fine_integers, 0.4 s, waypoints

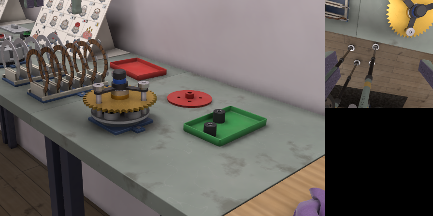R 462 -230 258, 0 0 -100, 0 -100 0, 120. Base. Camera -171 -960 417, 76 53 -38, 58 -81 1
46165,-22983,25772,31413,-10,-10,11997,0,0,0

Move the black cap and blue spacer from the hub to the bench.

46136,-22944,25803,31411,-12,-8,12000,2085,-4767,0
